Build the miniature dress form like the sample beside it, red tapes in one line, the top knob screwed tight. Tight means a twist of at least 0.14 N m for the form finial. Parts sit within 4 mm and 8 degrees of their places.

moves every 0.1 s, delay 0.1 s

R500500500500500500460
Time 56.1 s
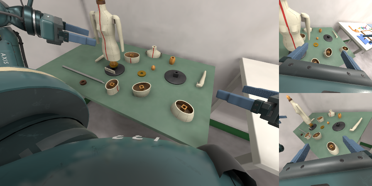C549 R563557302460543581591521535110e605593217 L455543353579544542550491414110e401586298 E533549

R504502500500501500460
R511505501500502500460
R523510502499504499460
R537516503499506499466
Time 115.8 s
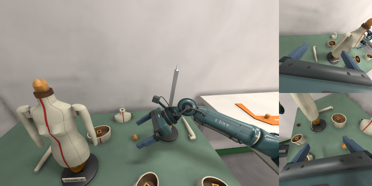C529 R496590329418557494496505600109e604573294 L389550295536544582593491464110e381593218 E494529

R453506524501497500500
R453506527501497500500
R455506529501497500500
R456509529501497500500
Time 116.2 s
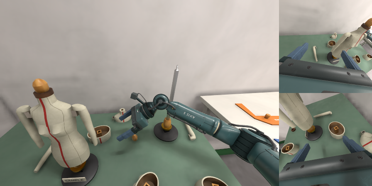C529 R473592340418557489489503599109e584576306 L389550295535544582593491464110e381593218 E494529

R458512527501497500500
R463519520
R470523512
R480522505501500500500
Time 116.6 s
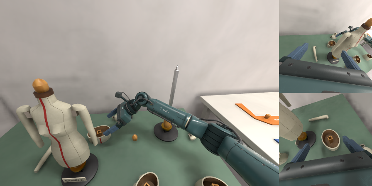C529 R456598349419557486485503599109e562576312 L389550295536545582593491464110e381593218 E494529

R489516502
R495509501
hold
hold
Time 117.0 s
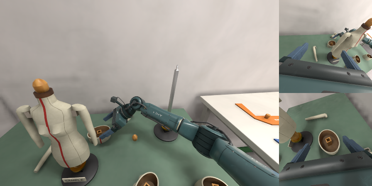C529 R452604350419557487485502599109e555578311 L389550295536544582593491464110e381593218 E494529

hold
R498504500500500501500
R494508500
R489514500501500501500
R486517501
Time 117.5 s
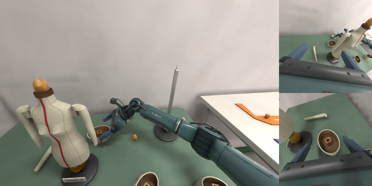C529 R450606350418556487485502599109e554579311 L389550295536544582593491464110e381593218 E494529

R486519501501501500500
R486518501501501501500
R488516501
R491511501501500501500
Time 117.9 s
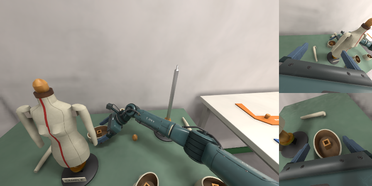C529 R444614351418555488486500599109e548581309 L389550295536544582593491464110e381593218 E494529

R496505501
R499502500
hold
R500500500500500499463
R500500500
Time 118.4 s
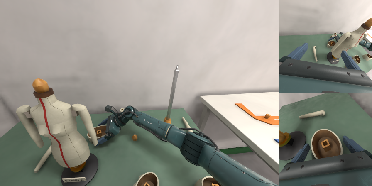C529 R443616351417555489486499599109e545582308 L389550295536544582593491464110e381593218 E494529

hold
hold
hold
hold
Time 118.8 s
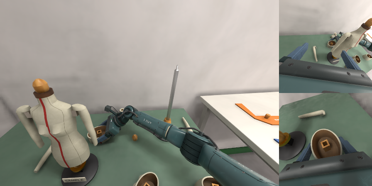C529 R443616351418556488486500599084e545582308 L389550295536544582593491464110e381593218 E494529

hold
hold
R500493500
R501484500
R502472501
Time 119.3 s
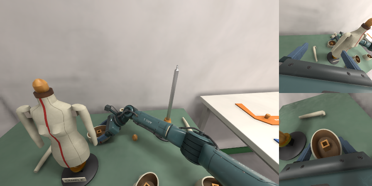C529 R443614351418556489486500599083e545582308 L389550295536544582593491464110e381593218 E494529

R504464501500501500500
R507454501
R511449501500501500500
R513445501
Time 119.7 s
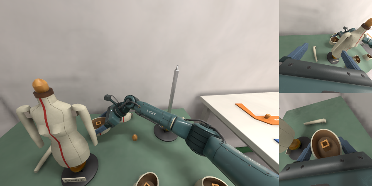C529 R445598351418556490487499599083e549576312 L389550295536544582593491464110e381593218 E494529

R514444501500501500500
R515444501
R517445502500501500500
R518446503500501500500
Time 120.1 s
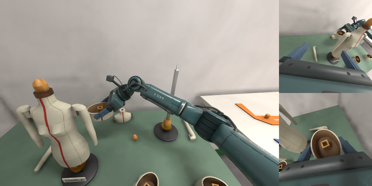C529 R451575351418556491488499599083e556565316 L389550295536544582593491464110e381593218 E494529

R520446503500501500500
R522447504500501500500
R523447504500501500500
R526448504
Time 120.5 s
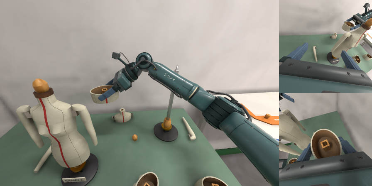C529 R460553352418556492490499599083e561554317 L389550295536544582593491464110e381593218 E494529

R528450504500501501500
R531452505499502501500
R533454506499502501500
R536456506
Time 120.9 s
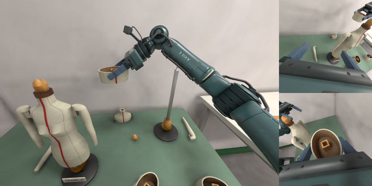C529 R472532354417556493492500600083e566543317 L389550295536544582593491464110e381593218 E494529

R539459506500501501500
R543463507500501502500
R545467508499501502500
R549473508499501501500
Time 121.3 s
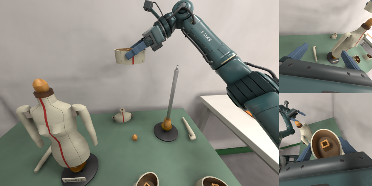C529 R487517356416554495493499600083e572535316 L389550295536544582593491464110e381593218 E494529

R552478507
R554486506500501500500
R555494506
R556504505500501499500
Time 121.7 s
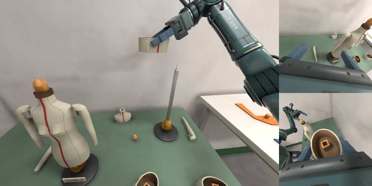C529 R511507360415553495495500600083e579529313 L389550295536544582593491464110e381593218 E494529

R554511504500501499500
R544518502500501498500
R530520501
R512519500
